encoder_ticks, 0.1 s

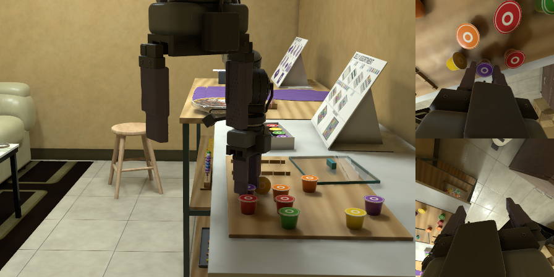R joints 82 24 -107 64 -68 2 131, 578 -213 278, 0 0 -100, 0 -100 0, 94. L joints -19 10 -24 93 -4 -71 49, 254 144 44, 0 0 -100, 33 -94 0, 39. Torso joints 681. Base. Camera 1000 -517 389, -78 58 -24, 60 80 1
2978,2327,832,2780,1269,2069,3542,94,1831,2166,1770,3106,2002,1236,2609,39,681,0,0,2048

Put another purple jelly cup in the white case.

2978,2327,832,2781,1269,2069,3543,94,1821,2168,1775,3141,2000,1212,2608,38,681,0,0,2048
